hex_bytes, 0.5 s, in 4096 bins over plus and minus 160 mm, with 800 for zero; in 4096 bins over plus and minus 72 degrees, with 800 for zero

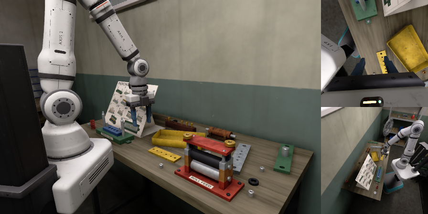R -92 265 794, -1 100 0, 83 0 56, 56. Base. Camera 402, -1 25 97, 100 5 0

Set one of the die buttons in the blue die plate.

2A87B9A508098038647E4800800800
